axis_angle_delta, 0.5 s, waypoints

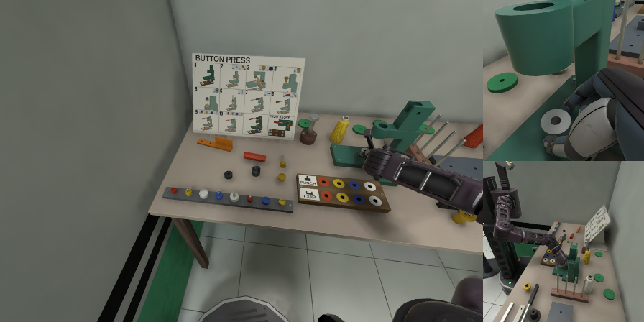R 526 -498 38, 71 -2 -70, -1 -100 2, 15, tips 12 21 104, 12 59 105, 5 38 53, -8 35 47, -18 35 43. Base. Camera 129 -14 512, 66 -9 -75, -14 -99 0

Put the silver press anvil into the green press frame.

position: 0.0 0.0 0.0; gripper: 2.6; thumb: 0.0 -1.0 0.0; index: 0.0 1.0 0.0; middle: 0.0 0.0 0.2; ring: 0.0 -0.1 0.1; little: 0.0 -0.1 0.1
base: 0.0 0.0 0.0
